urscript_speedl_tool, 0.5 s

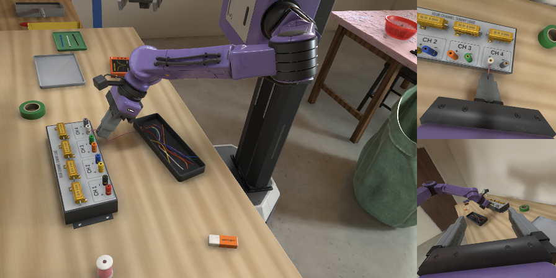R -152 405 1088, -4 7 -100, -99 15 5, 94. L -171 594 697, -46 86 -22, -43 0 90, 1. Camera 630, 10 63 77, 99 -16 0

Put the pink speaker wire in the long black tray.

speedl(in_tool([0.000, 0.000, 0.000, 0.00, 0.00, 0.00]), a=5) # right
rq_move(0) # right
speedl(in_tool([-0.009, -0.002, -0.043, 0.00, 0.00, 0.00]), a=5) # left
rq_move(255) # left
